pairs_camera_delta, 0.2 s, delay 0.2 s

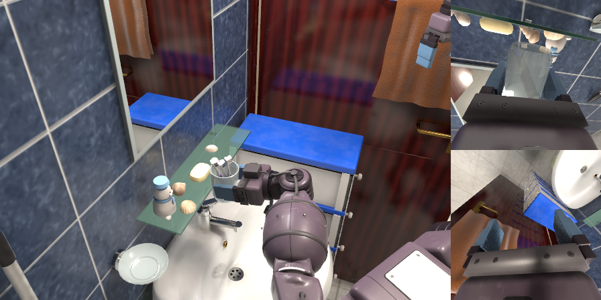R 511 -219 912, 1 81 59, -93 23 -29, 94. L 1 76 931, -91 -5 42, -37 55 -74, 65. Camera 679, -2 -81 -59

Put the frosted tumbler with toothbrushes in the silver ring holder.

R: position x=+0 y=+0 z=+2 rotation rx=-0.1 ry=+0.1 rz=+0.0 | L: position x=-40 y=+56 z=-70 rotation rx=-0.3 ry=-3.1 rz=-1.8 grip=-10
